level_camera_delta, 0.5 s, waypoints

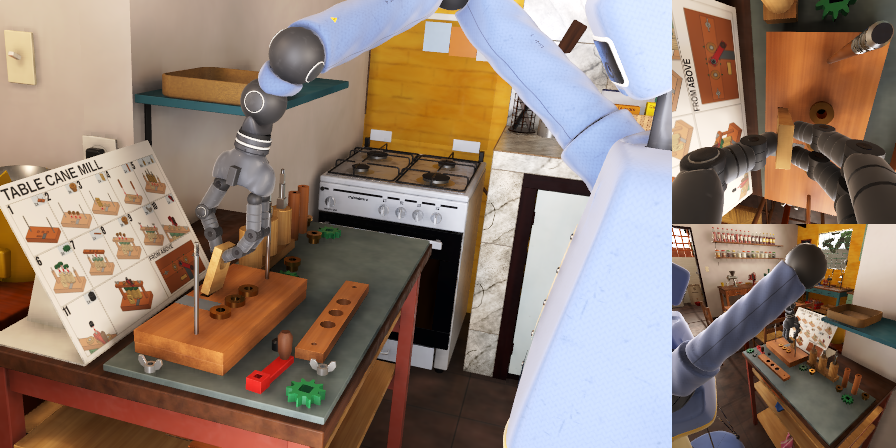R -167 433 1137, -23 97 -2, 91 20 -36, 10, tips 0 -16 176, 15 16 178, -15 16 178. Base. Camera 573, 2 32 95, 100 -6 0

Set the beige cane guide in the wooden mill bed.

R481503503498498474490t500524488i500480492m500481492 B500500500
